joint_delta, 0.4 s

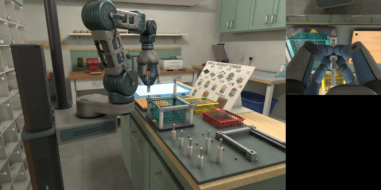R joints 50 -79 -29 130 4 78 -11, 344 -37 204, 3 0 -100, 80 60 2, 10, tips 0 -13 157, 13 0 157, 0 16 157, -16 0 157. Torso joints 587. Base. Camera -86 -868 391, 42 87 -26, 90 -43 -1

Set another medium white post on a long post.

R507508501530473464512490t500513493i479500488m500480489r520500489 B500500500
